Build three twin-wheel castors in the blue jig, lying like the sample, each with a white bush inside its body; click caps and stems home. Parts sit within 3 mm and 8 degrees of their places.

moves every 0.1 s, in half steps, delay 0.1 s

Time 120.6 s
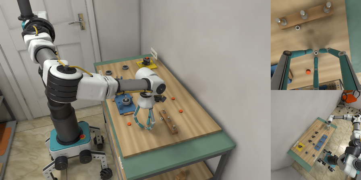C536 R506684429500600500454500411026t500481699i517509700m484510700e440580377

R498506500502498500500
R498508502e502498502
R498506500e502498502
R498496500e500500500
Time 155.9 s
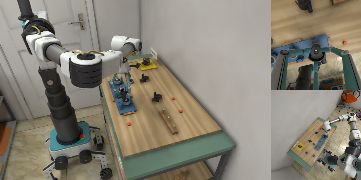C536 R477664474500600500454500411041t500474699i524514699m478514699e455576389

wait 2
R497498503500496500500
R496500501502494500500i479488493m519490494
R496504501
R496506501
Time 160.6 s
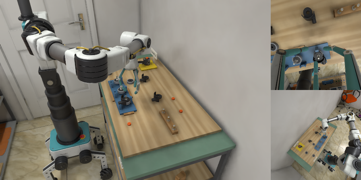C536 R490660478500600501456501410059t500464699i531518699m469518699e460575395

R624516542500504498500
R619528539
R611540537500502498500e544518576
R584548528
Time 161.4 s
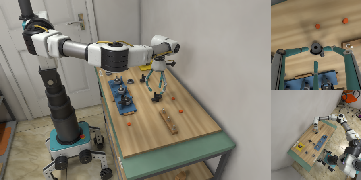C536 R525671489499600500454500411059t500464699i531518699m469518699e474580418

hold
hold
R498510500
R498522500
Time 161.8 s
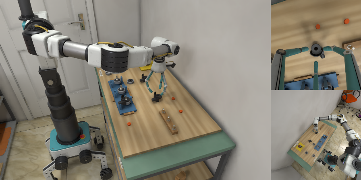C536 R525673489500600500454500411059t500464699i531518699m469518699e474581418

R498530500
R498532500
R498532500
R498530500
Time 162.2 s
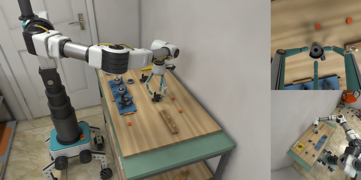C536 R525677489500600500454500411059t500464699i531518699m469518699e475583419

R498520502
hold
hold
hold
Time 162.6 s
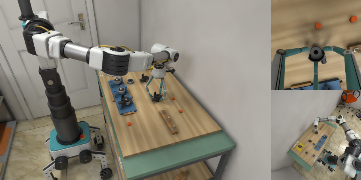C536 R525682489500600500454500411059t500464699i531518699m469518699e475585419

Rt500502500i498499500m502499500
Rt500504500i496498500m504498500
hold
Rt500504500i496498500m504498500
Rt500504500i496498500m504498500
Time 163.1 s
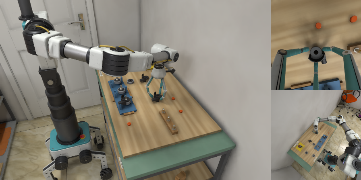C536 R525682489500600500454500411052t500468699i528516699m473516699e475585419

Ri496498500m503498500
Rt500504500i496498500m503498500
Ri501500500m499500500
Rt500501500i496498499m503498499
Rt500507498i488493497m512493497
Rt500513496i480488494m520489494
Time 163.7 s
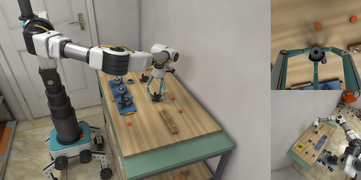C536 R525682489500600500454500411044t500472699i525514699m475514699e475585419

Rt500516496i479488493m521488494
Rt500515496
Ri479487493m520490494
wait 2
R496478501
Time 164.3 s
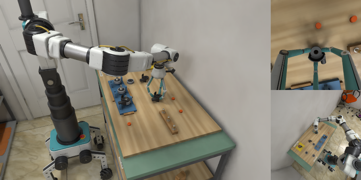C536 R525682489500600500454500411041t500473698i524514699m477513699e475585419

R492456502
R479428505
R459414509
R434410515
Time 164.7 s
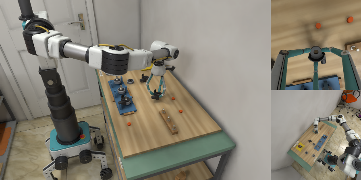C536 R524676489500600500454500411041t500473698i524514699m477513699e474582418

R410418518e485462469
R390434522i479486493m521491494e486466472
R382446524
R377462527
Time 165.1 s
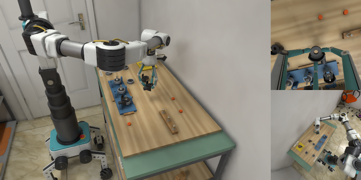C536 R510662492501600501454501411041t500473698i524514699m477513699e472575413

R375470528
R373484526
R373494526
R380510525500502502500
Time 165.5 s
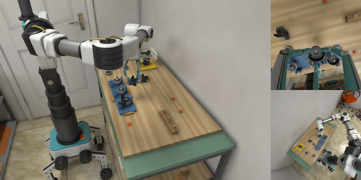C536 R489656497501600500454501411041t500473698i524514699m478513699e471573410

R395524523e507508513
R426536516
R457540510
R480530504
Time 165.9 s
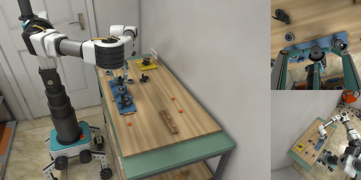C536 R470660501501600500453501412041t500473698i524514699m478513699e472574413

hold
R496502501
hold
hold
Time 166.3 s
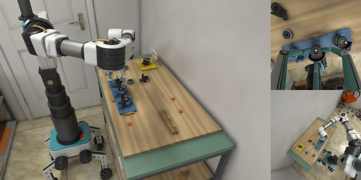C536 R468664501500600501453501411041t500473698i524514699m478513699e472576414

R498498500500498500500
R496500501498492500500
R494502501498490498500
R495506503
R497508503
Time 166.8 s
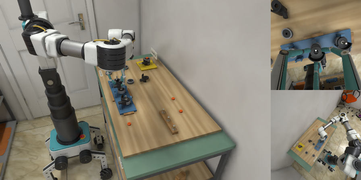C536 R468665501500600500457500410041t500473698i524514699m478513699e473576414

R498510500500500500500
R498510500
R498512500
R498510502
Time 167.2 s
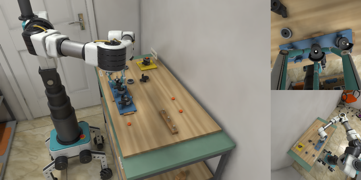C536 R468667501500600500457500410041t500473698i524514699m478513699e473577414

R498510502
R497510503
R496512501
R496510501
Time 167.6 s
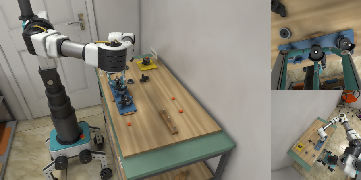C536 R468669501500600500457500410041t500473698i524514699m478513699e473578415

R498510500
R498510500
R498510500
R497510503
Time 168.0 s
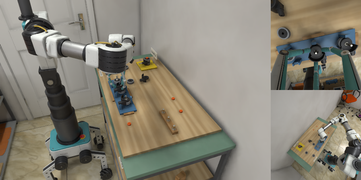C536 R468671501500600500457500410041t500473698i524514699m478513699e473579415

R497510503
R497510503
R498510500
R498508500t501514497i478488493m520491494
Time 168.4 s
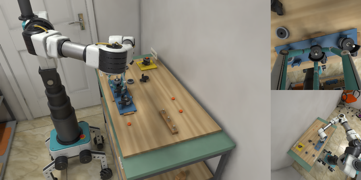C536 R467674501500600500457500410041t500473698i524514699m478513699e473580415

hold
hold
hold
Rt500507498i489493497m510496497
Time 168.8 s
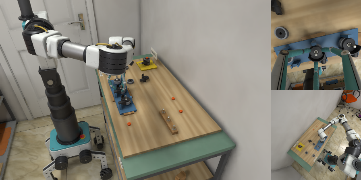C536 R467675501500600500457500410041t500473698i524514699m477514699e473581415

Rt500500499i500500501m500500501
Rt500499500i501500500m499500500
Rt500499500i501501500m499501500
Rt500498500i501501499m499501499
Rt500498500i502501500m498501500
Rt500494501i505503500m494503500
hold
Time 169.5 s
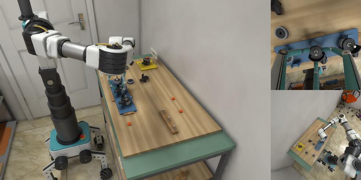C536 R467675501500600500457500410048t500470698i527516699m474515699e473581415

Rt500496501
hold
Rt500499500
hold
R498488502
R498468502
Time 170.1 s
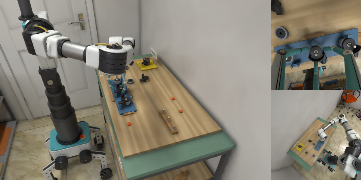C536 R467675501500600500457500410059t500464700i531518700m469518699e473581415

R504444507e498470492
R509424514
R528424535
R553442562500502500500
